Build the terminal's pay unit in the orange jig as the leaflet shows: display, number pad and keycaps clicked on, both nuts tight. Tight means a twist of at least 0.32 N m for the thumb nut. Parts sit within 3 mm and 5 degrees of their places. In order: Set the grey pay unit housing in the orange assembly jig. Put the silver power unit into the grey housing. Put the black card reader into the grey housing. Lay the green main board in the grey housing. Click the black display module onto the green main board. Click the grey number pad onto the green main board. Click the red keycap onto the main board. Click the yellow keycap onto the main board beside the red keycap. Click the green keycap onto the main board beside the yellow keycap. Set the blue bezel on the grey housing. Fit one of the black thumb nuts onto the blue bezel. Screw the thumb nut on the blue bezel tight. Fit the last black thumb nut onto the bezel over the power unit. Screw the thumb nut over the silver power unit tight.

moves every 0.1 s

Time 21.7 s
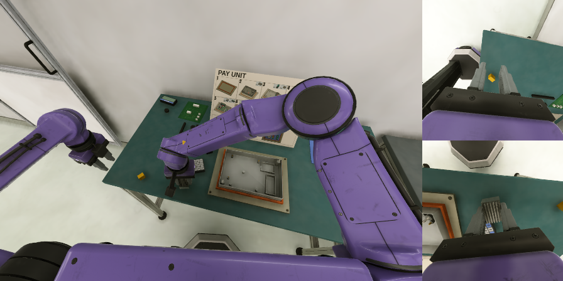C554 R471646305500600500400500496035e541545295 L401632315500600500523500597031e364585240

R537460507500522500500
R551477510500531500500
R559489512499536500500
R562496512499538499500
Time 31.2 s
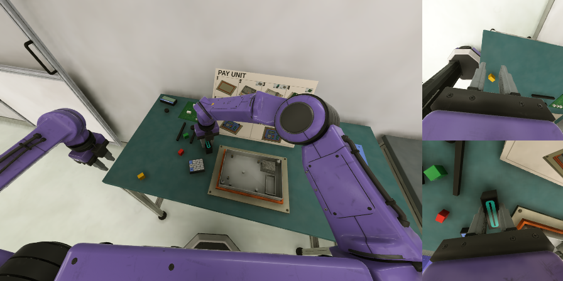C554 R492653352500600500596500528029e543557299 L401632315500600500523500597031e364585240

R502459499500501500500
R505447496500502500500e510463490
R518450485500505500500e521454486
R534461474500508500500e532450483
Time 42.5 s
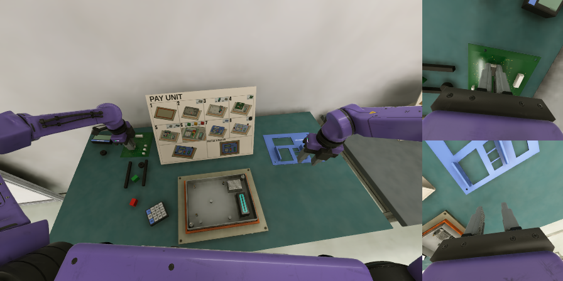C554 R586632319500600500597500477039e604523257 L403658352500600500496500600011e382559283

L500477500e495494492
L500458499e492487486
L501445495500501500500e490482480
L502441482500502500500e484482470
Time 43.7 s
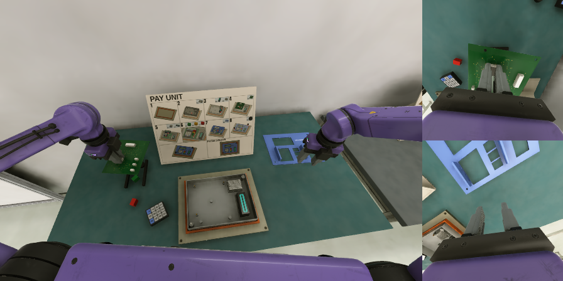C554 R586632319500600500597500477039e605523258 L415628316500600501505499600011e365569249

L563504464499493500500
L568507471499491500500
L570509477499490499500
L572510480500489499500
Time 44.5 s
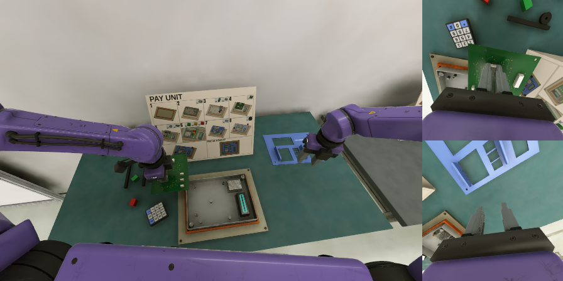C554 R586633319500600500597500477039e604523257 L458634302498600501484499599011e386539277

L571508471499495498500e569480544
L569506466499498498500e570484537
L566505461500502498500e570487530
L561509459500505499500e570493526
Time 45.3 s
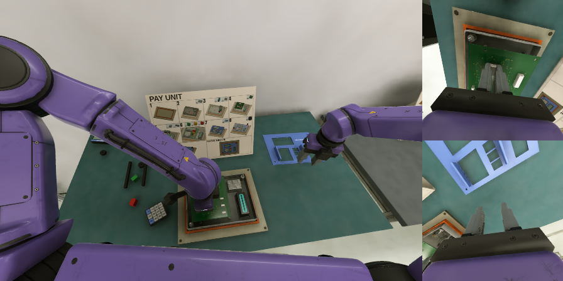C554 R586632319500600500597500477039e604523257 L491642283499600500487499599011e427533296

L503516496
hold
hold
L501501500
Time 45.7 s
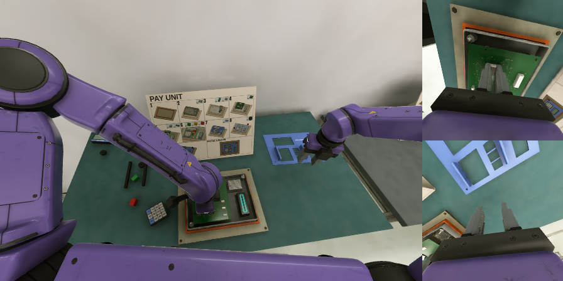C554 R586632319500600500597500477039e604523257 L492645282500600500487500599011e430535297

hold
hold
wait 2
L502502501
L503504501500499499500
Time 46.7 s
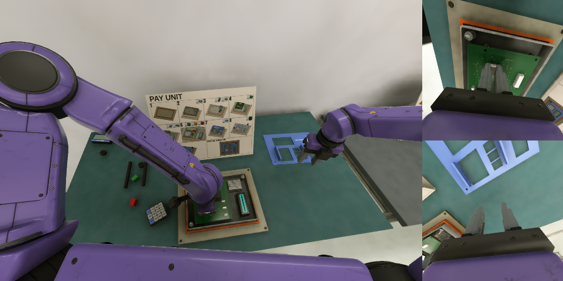C554 R586632319500600500597500477039e604523257 L493648283500600500486500599011e432536299

L500510500
L500510500e504508505
L500507500
hold
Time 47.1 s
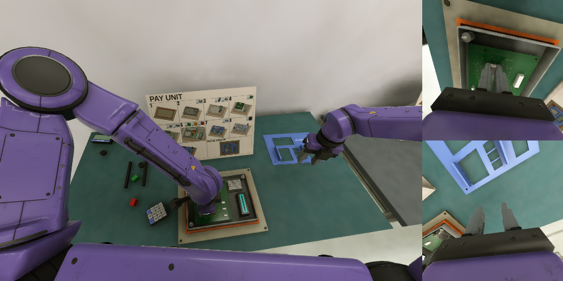C554 R586632319500600500597500477039e604523258 L493651283500600500487500599011e434539300

hold
hold
L500502500500500500510
hold
hold
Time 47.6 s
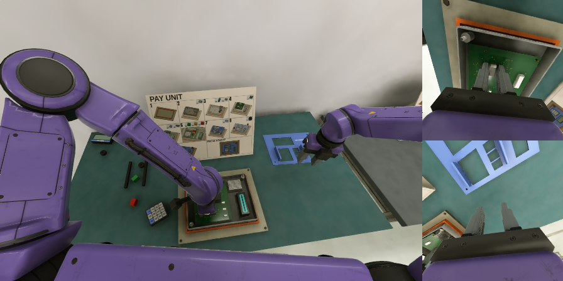C554 R586633319500600500597500477039e604523258 L493652283500600500487500599021e434539300

hold
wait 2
L500489500
L498477501500500500503
L489464508
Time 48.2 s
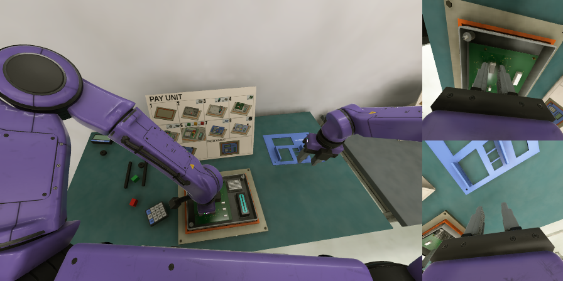C554 R586633319500600500597500477039e604523257 L492648283500600500486500599024e433537299

L476460515500501500503e448483482
L459469525500502500500e434492480
L446482532500503500505e426504478
L438494537e426511476
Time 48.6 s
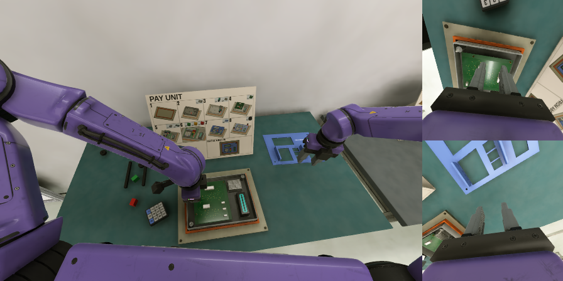C554 R586632319500600500597500477039e604523258 L480638291501600500489500599032e415533293

L435499539500503500504e428516471
L435500539500503501500e433520468
L435501539500503501504e439523465
L434501540500503501500e446525464
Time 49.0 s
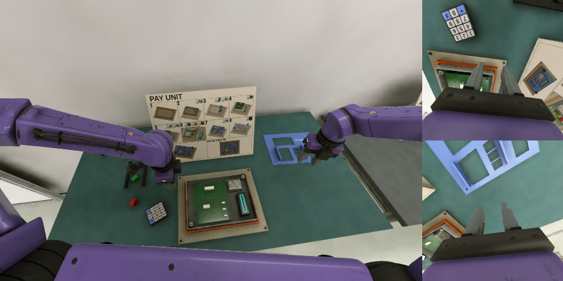C554 R586632319500600500597500477039e604523257 L460638303501600500492500600040e392539283

L434501540500503501504e453526464
L433501540e460526465
L433502540500503501504e467526468
L433501540e473524472
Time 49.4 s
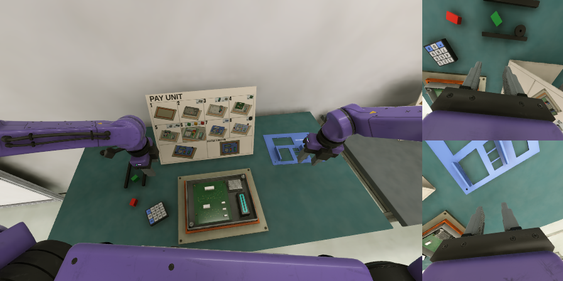C554 R586632319500600500597500477039e605523257 L439638316501600500495500600048e378548272

L433501540500503501504e479522477
L433501540500503502500e484519482
L433502540500503502504
L433502540500503501500
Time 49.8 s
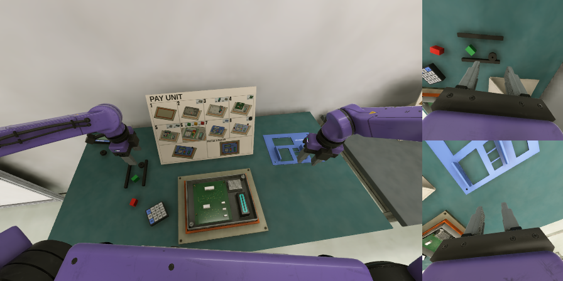C554 R586632319500600500597500477039e605523257 L418638329501600500498500600056e372555265

L433501540500503501504
L433501540
L433501540501502501504
L434500541501503501500
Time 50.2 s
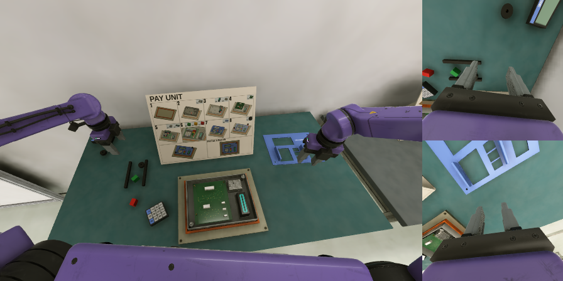C554 R586632319500600500597500477039e604523257 L398639341501600499501501600064e372557266

L434500541501503501504e509504519
L434500541501503501500e512506525
L434502540501503501504e515510530
L436507539
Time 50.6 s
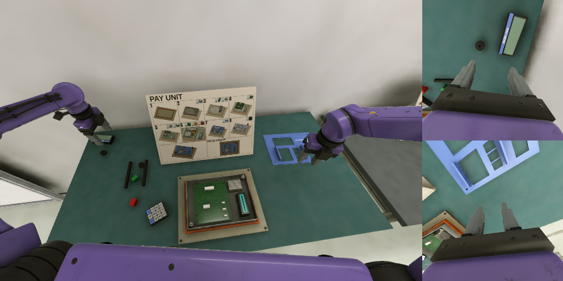C554 R586632319500600500597500477039e604523257 L377639354501600499504500600072e375558273

L441514535501502501500
L456521527501502501500
L473525517
L487522509
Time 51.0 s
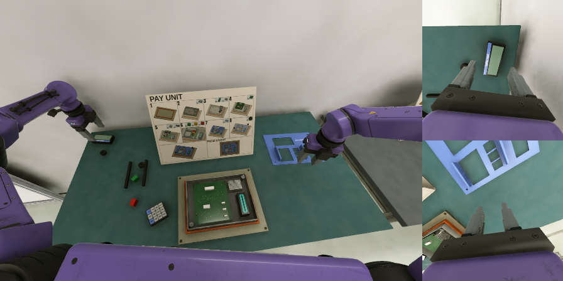C554 R586632319500600500597500477039e604523257 L364645362502600500506500600072e382564284

L494516503
L498509501
hold
hold
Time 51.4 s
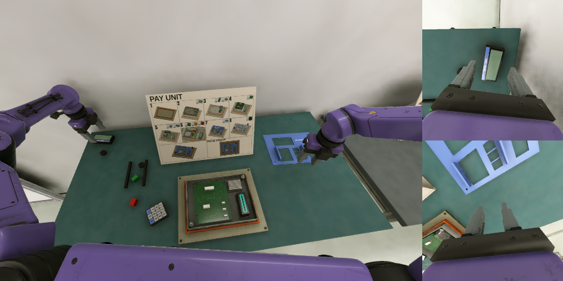C554 R586632319500600500597500477039e604523258 L363648363501600500506500600072e383567286

hold
hold
hold
L503504499500500501493
L506510499500500501489
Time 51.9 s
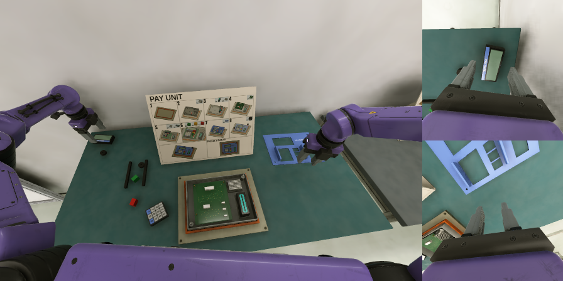C554 R586632319500600500597500477039e604523258 L363649363500600500506500600061e383567286

L506515499
L503518499499500500497
L501519499
L500519500500500500500
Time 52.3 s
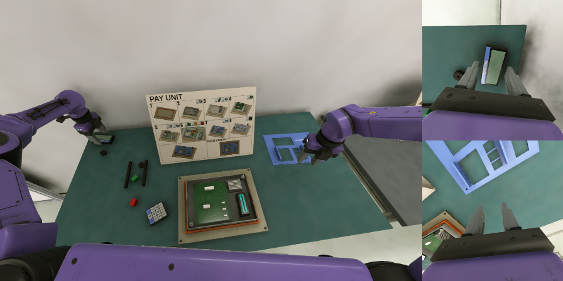C554 R586632319500600500597500477039e604523257 L364654363500600500506500600058e384569287

L500513500
hold
L500502500
L500501499500500500460
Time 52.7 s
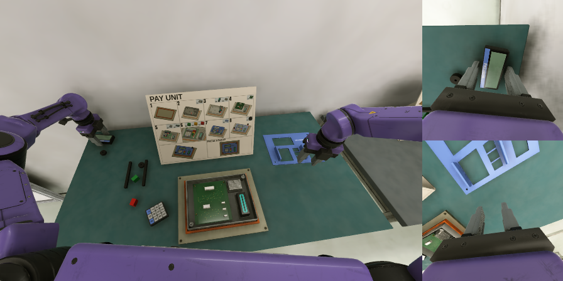C554 R586632319500600500597500477039e604523257 L364657363500600500506500600052e384570287

L500500500500500500460
L500500500500500500460
L500500500500500500490
L500500500500500500490
L500500500500500500490
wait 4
L500489500
L501477500
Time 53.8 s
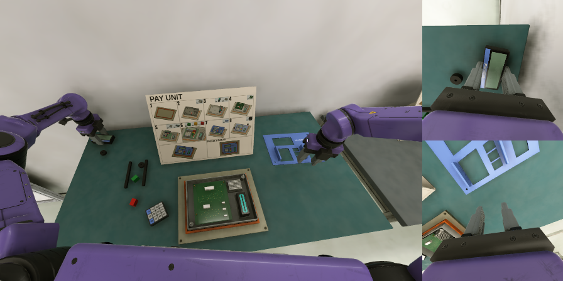C554 R586632319500600500597500477039e604523257 L364657363500600500506500600043e384570287

L502457499
L508446495e487474482
L523449485500499500500
L540462474499498500500
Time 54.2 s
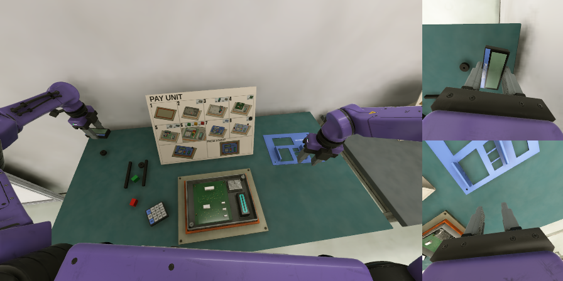C554 R586633319500600500597500477039e604523257 L366642361500600500506500600043e381562282

L553478466
L561490461499498500500
L564497460499497499500
L566499459499497499500e487497475
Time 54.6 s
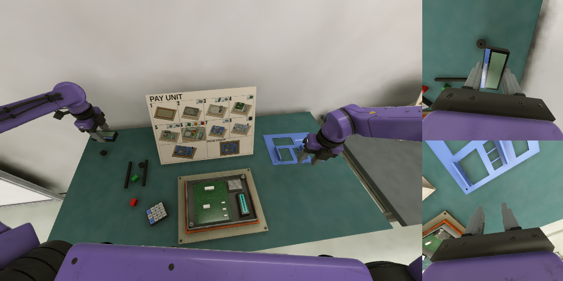C554 R586632319500600500597500477039e604523258 L384637350499600500504500600043e374556271

L566500459499497499500
L566500459499497499500
L566500460500497499500
L567500461500497499500
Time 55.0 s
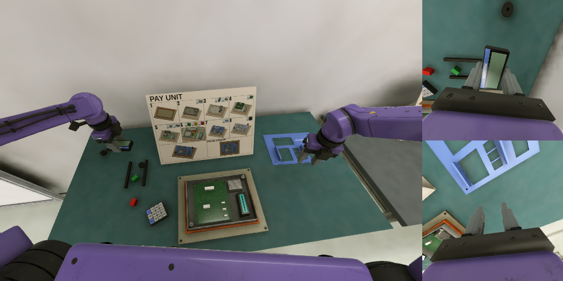C554 R586632319500600500597500477039e604523258 L404637338499600500500500600043e372555265

L568500461499497499500e505490504
L568500463499497499500e510486511
L568500464499497500500e515483518
L569500465500497500500
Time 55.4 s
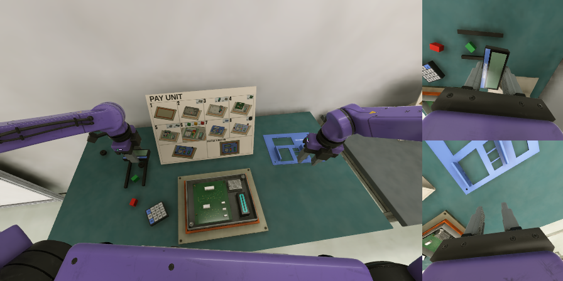C554 R586632319500600500597500477039e604523257 L426637326499600500497500600043e374551268

L570500466500497499500
L571500467500497499500
L571500468499497499500e541475535
L571500469499497499500e548477537
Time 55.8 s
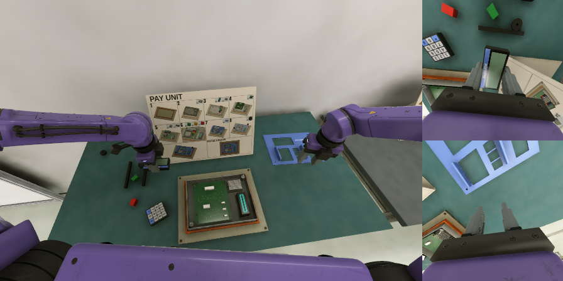C554 R586632319500600500597500477039e604523258 L448637316499600501493499600043e385542278

L572500470499497499500e553480537
L572500471e558482535
L573500471500497499500e563485532
L573501471
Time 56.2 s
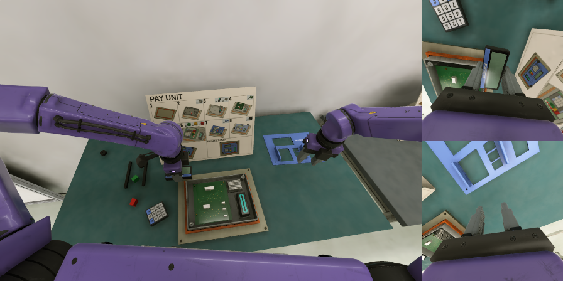C554 R586632319500600500597500477039e604523257 L470637307499600500490500600043e403536289

L571503472500497499500
L567506473499497499500
L551513479
L534519486e537510514
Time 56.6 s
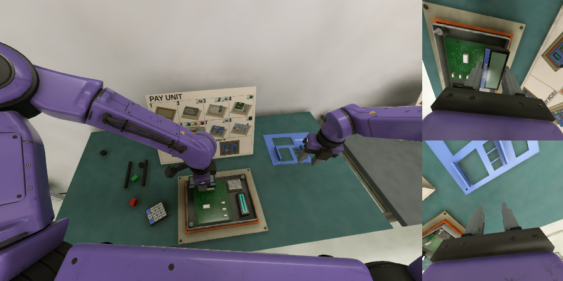C554 R586632319500600500597500477039e604523257 L490638299498600500487500599043e424533296

L517519492e519512511
L508515496e509510508
Le505504503
L501504499
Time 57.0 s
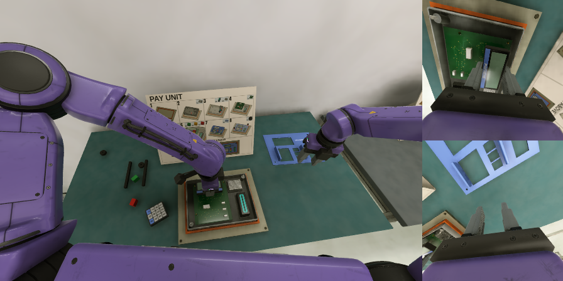C554 R586632319500600500597500477039e605523257 L495644297499600500487500599043e430536298

hold
hold
hold
hold
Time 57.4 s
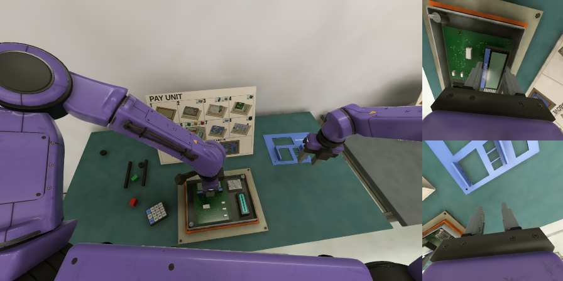C554 R586632319500600500597500477039e604523257 L495644297499600500487500599043e430536298

hold
L500501499500499499500
L501504499
L500507499
L500509499500500499500
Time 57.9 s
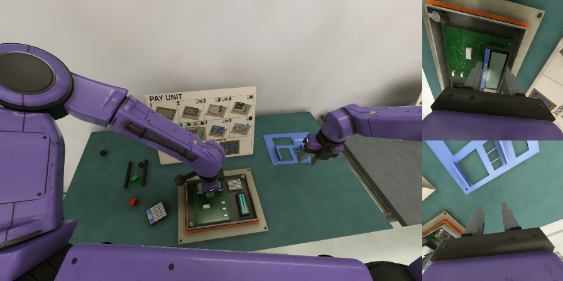C554 R586632319500600500597500477039e604523257 L495645297500600500486500599043e430537299

L500511500
L500512500
L500512500
L500512500
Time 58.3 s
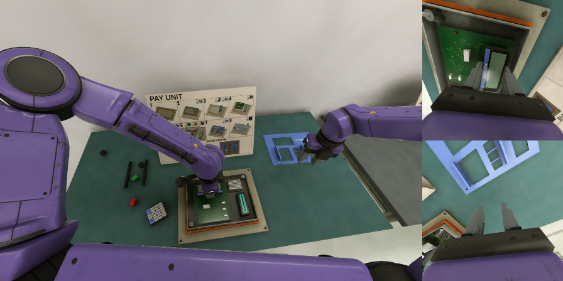C554 R586632319500600500597500477039e604523257 L495649297501600500486500599043e431538300

L500511500
L500511499
hold
hold
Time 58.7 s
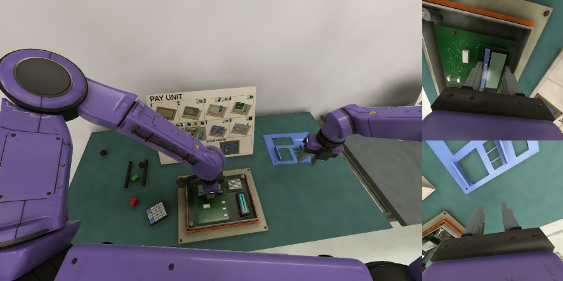C554 R586632319500600500597500477039e604523258 L495650298500600500486500599043e433539301

L499507500
L499503500
L499500500
L499497500
hold
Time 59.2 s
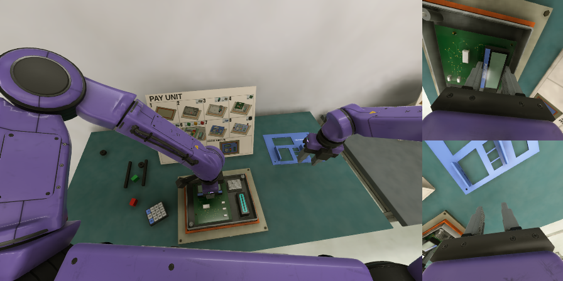C554 R586632319500600500597500477039e604523257 L495650297500600500486500599043e432538300

hold
L500497499
hold
hold
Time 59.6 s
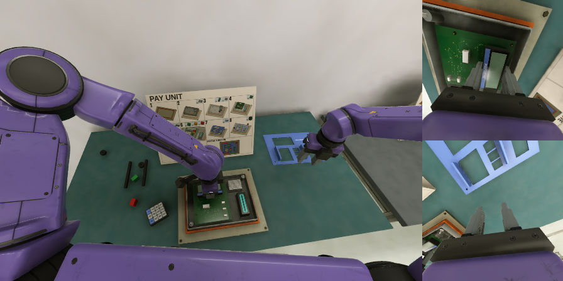C554 R586632319500600500597500477039e604523257 L495649297501600500486500599043e432538300

hold
hold
L500501500
L500503500e500504502
Le500504502
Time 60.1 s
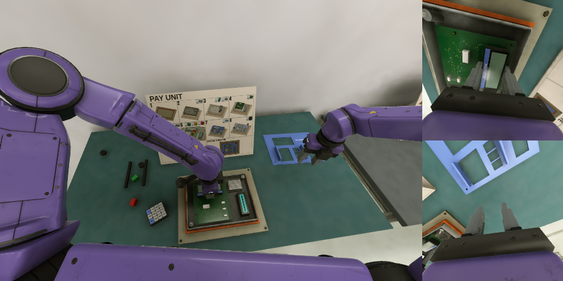C554 R586632319500600500597500477039e604523257 L495650297501600500486500599043e432538300

L500502500500500500510
hold
hold
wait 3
L500492500
